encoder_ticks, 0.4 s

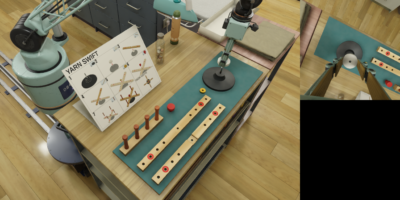R joints -20 51 63 1 69 20, 937 333 179, -5 -1 -100, 0 -100 1, 61. Torso joints 254. Base. Camera 951 -652 995, -25 56 -79, 92 40 0
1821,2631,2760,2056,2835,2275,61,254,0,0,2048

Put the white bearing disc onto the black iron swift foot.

1821,2638,2771,2060,2810,2273,51,254,0,0,2048
